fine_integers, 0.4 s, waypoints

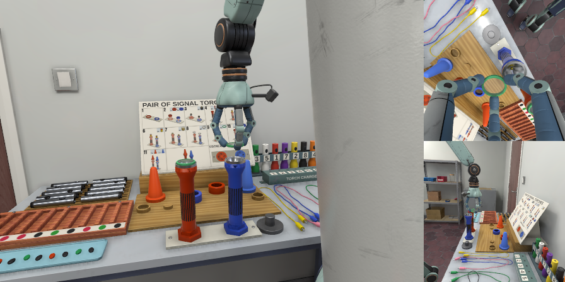R 399 -24 224, 1 0 -100, -17 99 0, 39, tips 0 -28 146, 23 13 146, -24 14 146. Base. Camera -134 303 351, 88 -43 -19, -45 -89 -3
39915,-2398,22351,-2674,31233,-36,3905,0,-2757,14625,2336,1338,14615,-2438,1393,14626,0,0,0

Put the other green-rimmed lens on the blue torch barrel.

36332,-218,21838,-2690,31286,36,2393,0,-2176,14430,1701,955,14363,-1805,1045,14402,10,1,3
